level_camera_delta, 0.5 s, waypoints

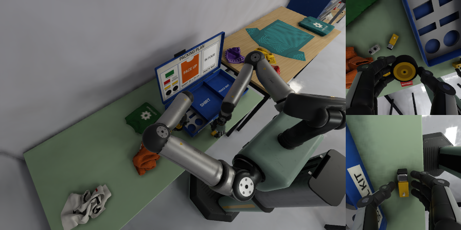R 339 1026 490, 1 100 0, 59 -1 -81, 32, tips 0 -26 145, 23 24 147, 0 24 146, -23 24 147. L 60 895 468, 0 100 1, 98 0 20, 54, tips 0 39 145, 23 -25 147, 0 -33 146, -23 -25 147. Base. Camera 1053, 2 85 52, 100 -3 0

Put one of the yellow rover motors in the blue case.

R500500500500500500484t500507500i500491500m500491500r500491500 L500500500500500500485t500487498i500507499m500507499r500509498 B500500500
